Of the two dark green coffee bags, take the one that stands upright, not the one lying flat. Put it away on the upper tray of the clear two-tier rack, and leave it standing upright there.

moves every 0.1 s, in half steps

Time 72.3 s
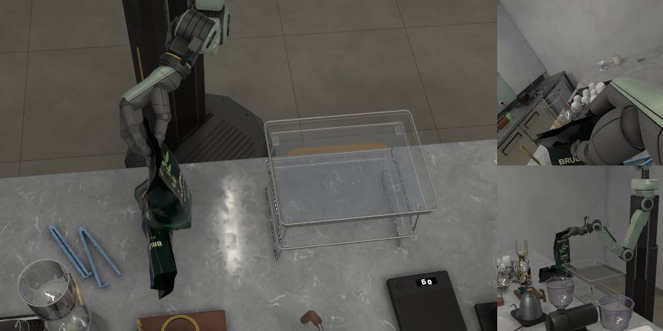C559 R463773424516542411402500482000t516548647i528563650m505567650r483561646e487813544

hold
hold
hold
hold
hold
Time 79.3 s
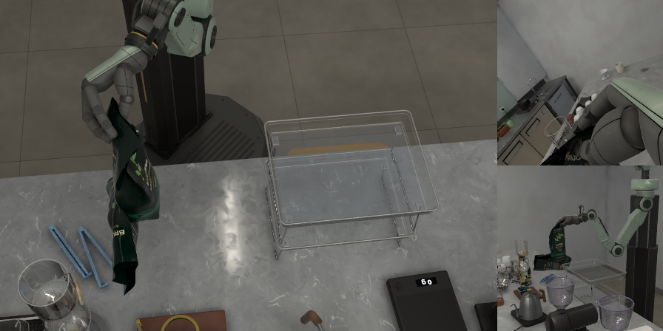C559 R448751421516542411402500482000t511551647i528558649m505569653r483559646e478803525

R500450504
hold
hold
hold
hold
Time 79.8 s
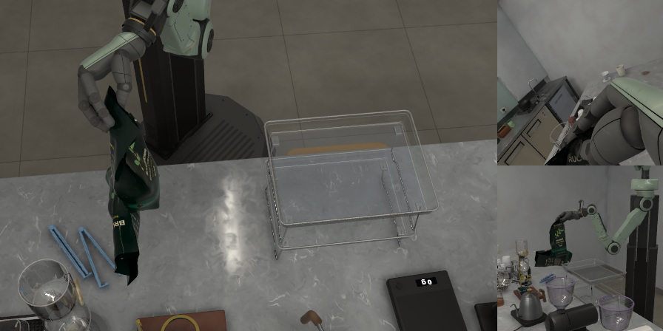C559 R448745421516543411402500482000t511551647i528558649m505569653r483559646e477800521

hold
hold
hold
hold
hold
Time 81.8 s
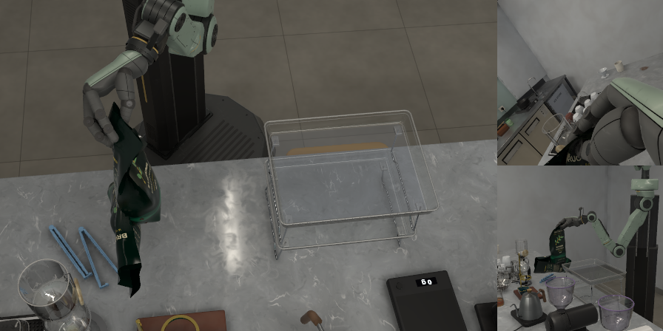C559 R448755421516542411402500482000t510551646i528558649m504569653r484560646e479805528

R500366502
R500412504t512525490
R501472506
R500546504
R500600502
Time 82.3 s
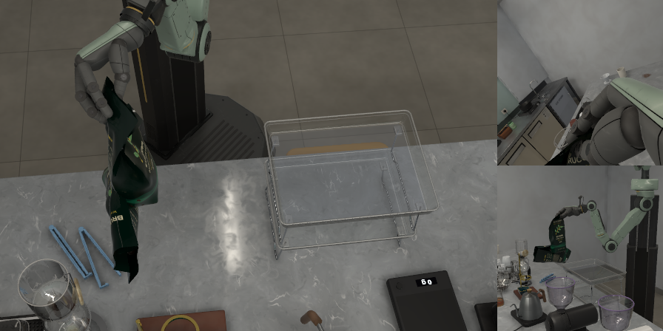C559 R448741421516543411402499482000t510551647i529557649m505569653r484560646e476797517

R500632504
R500628504
R500616504
R501524506
R500418504
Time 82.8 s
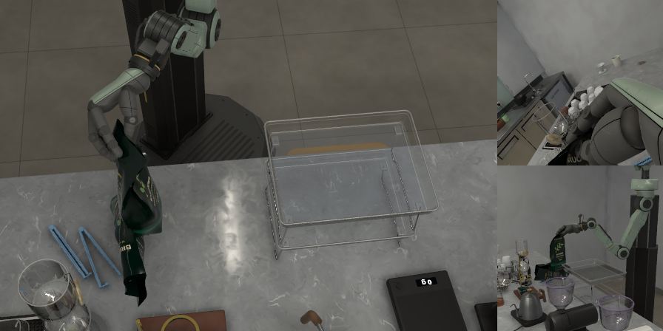C559 R448770421517543411402500482000t510551646i529557649m504569653r484561647e481811539

R500360502r501494497
R500360504
R500364504
R500412504
R500472504
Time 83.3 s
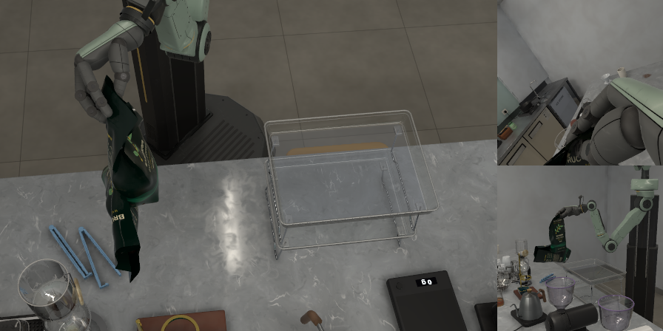C559 R448737421516542411402500482000t510551646i529557649m505569653r484560646e476795514

R500546502
R500602502
R502630504
R503628506
R501618506
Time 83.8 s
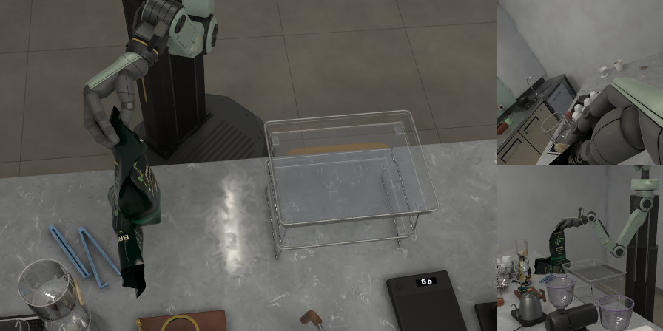C559 R448763421517543411402500482000t510552646i529557649m505569653r484560646e480808534

R500526504
R499416504
R498358502
R500362504
R502366504
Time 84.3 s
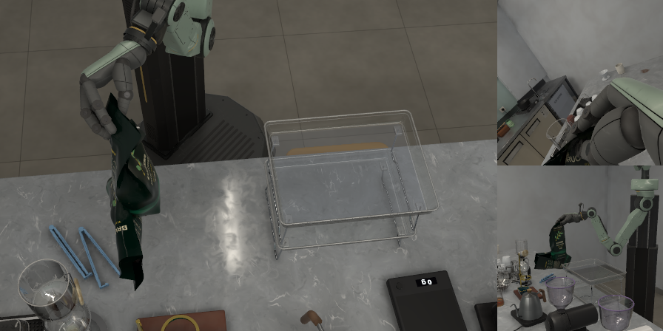C559 R448747421516542411402500482000t510552646i529557649m505569653r484560646e477801523

R502412504
R500474504
R500548502
R500600502
R500630504
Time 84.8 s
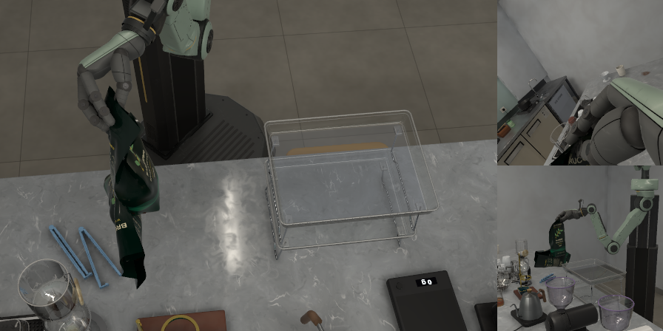C559 R448748421516543411402500482000t510552646i529557649m505569653r484561646e477801523

R500628504
R501618506
R501524506
R500418504
R498358502
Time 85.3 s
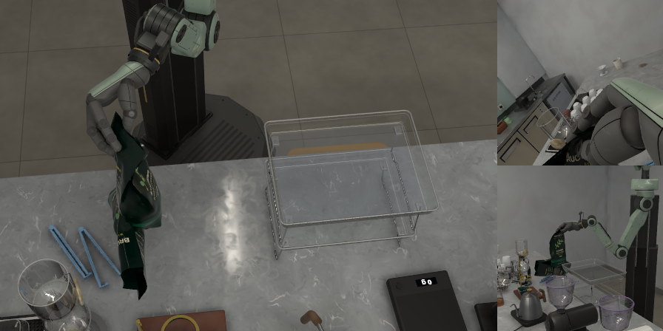C559 R448762421516542411402499482000t510552646i529557649m505569653r484560646e480808534

R500362502
R500364502
R500412504
R501466506
hold
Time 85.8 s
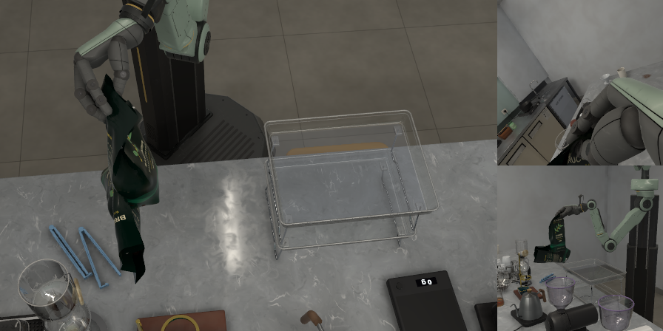C559 R448737421516543411402500482000t510552646i529557649m505569653r484561646e476795514

hold
hold
hold
hold
hold
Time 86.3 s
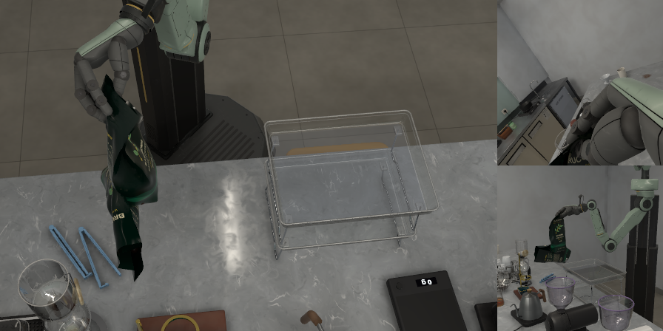C559 R448737421516543411402500482000t510552646i529557649m505569653r484561646e476795514

hold
hold
hold
hold
hold
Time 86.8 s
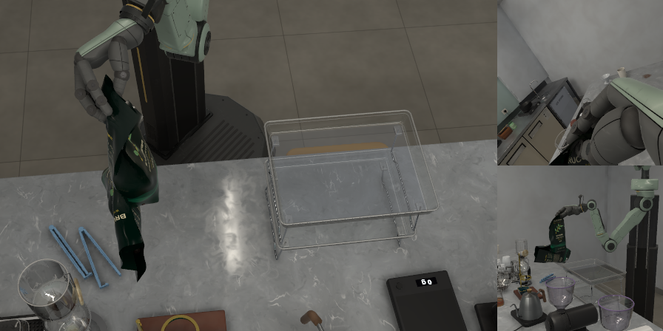C559 R448737421516543411402500482000t510552646i529557649m504569653r484561646e476795514

R500552502t512525490i497487494m501484492
R500610502
R500636504
R500586504t513526489
R501482506m503484492
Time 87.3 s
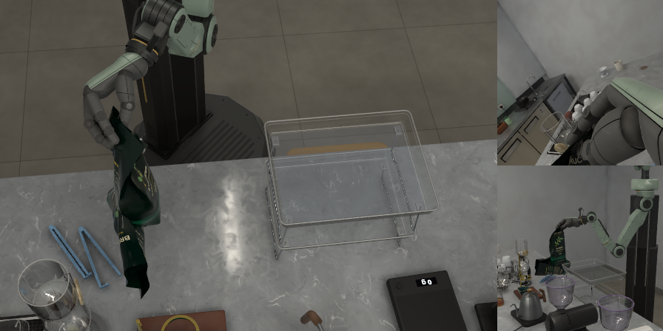C559 R448761421517543411402500482000t509552646i529557649m503569653r483561646e479807532

R500388504i497486493
R500358504
R500432504
R500540502
R500618502
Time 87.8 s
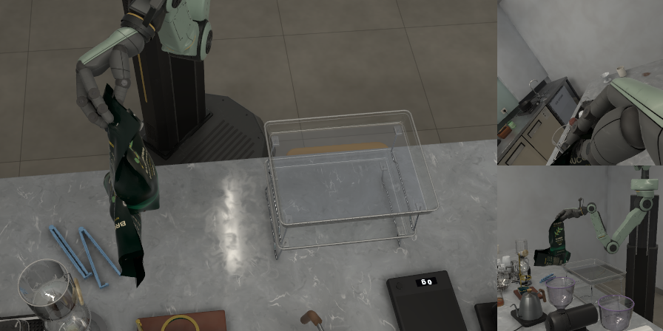C559 R448746421516543411402500482000t510553646i528557649m505570653r484561646e477800521

R503620506
R501526506
R500420504
R498358502
R500396504
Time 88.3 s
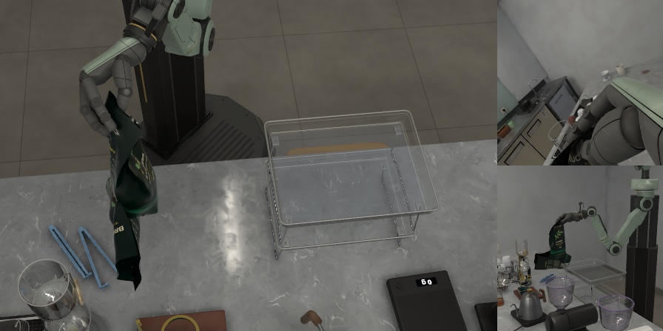C559 R448745421516542411402500482000t509553646i528557649m505570653r484561646e477800521

R500498504
R502594504
R502632504
R501568506
R499458506
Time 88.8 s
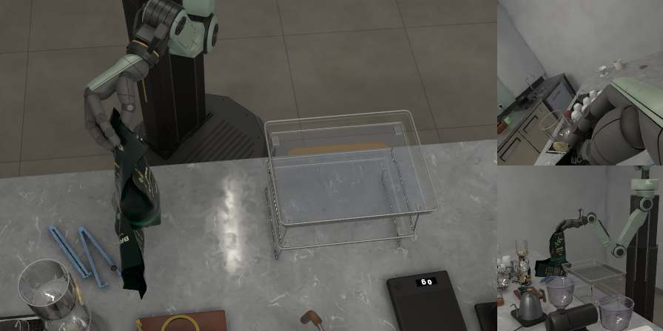C559 R448761421517543411402500482000t509553646i528557649m505570653r483561647e480808533

R499372504i498487494
R500366502
R500454502
R500564504i496489495
R502626504
